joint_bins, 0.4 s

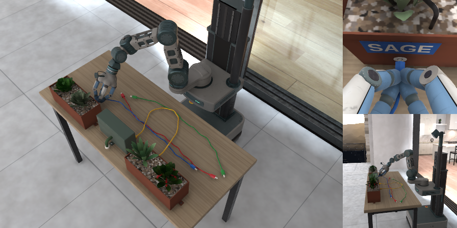R joints 6 42 4 119 -34 24 107, 628 -210 57, 65 3 -76, -50 -73 -46, 0, tips 0 -9 159, 12 0 160, 0 10 159, -12 0 160. Torso joints 362. Camera 1175 915 1415, -43 -45 -78, -72 70 -1

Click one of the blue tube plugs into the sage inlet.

127 125 133 121 130 128 132 0 128 135 125 121 128 124 128 122 124 134 128 124 128
